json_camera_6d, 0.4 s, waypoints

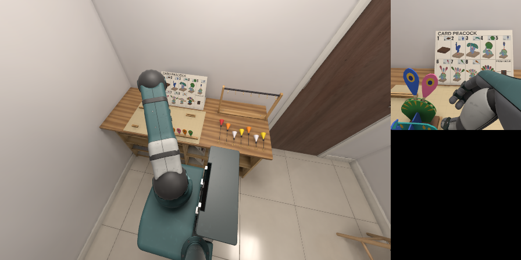R -261 -118 1036, -59 18 79, 46 -73 51, 28, tips 15 25 125, 22 68 126, 4 68 125. Base. Head -78 54. Camera 1718, 0 -58 -81
{"arm": {"position": [-0.261, -0.118, 1.036], "rotation": [-0.666, -0.663, -0.342, 0.459, -0.725, 0.513], "gripper": 0.028, "thumb": [0.015, 0.025, 0.125], "index": [0.022, 0.068, 0.126], "middle": [0.004, 0.068, 0.125]}, "base": [0.000, 0.000, 0.000], "head": [-1.358, 0.950]}

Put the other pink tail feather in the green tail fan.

{"arm": {"position": [-0.261, -0.118, 1.036], "rotation": [-0.666, -0.663, -0.342, 0.457, -0.725, 0.515], "gripper": 0.028, "thumb": [0.015, 0.025, 0.125], "index": [0.022, 0.068, 0.126], "middle": [0.004, 0.069, 0.125]}, "base": [-0.012, 0.000, 0.009], "head": [-1.357, 0.950]}
